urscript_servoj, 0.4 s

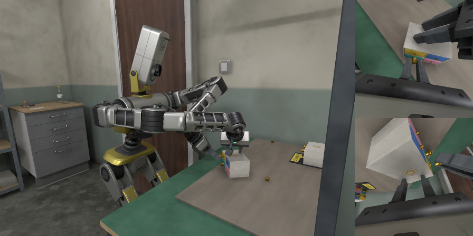R joints 92 2 -99 56 136 -67 108, 478 127 95, -27 60 -75, -91 -41 0, 36. L joints 110 4 -119 112 74 -96 149, 418 81 66, 52 48 -71, 68 -74 0, 13. Torso joints 298. Base. Camera 844 -687 434, -63 75 -21, 77 64 -3
servoj([1.6125, 0.0421, -1.7312, 0.9813, 2.3717, -1.1641, 1.8917]) # right
rq_move(172) # right
servoj([1.9112, 0.0781, -2.0750, 1.9601, 1.2956, -1.6747, 2.5948]) # left
rq_move(224) # left
set_torso([0.298])
set_base([0.000, 0.000, 0.0000])

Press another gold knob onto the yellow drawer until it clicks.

servoj([1.5982, 0.0301, -1.7468, 0.9695, 2.3586, -1.1628, 1.8872]) # right
rq_move(171) # right
servoj([1.9067, 0.0878, -2.0839, 1.9533, 1.2847, -1.6650, 2.5841]) # left
rq_move(255) # left
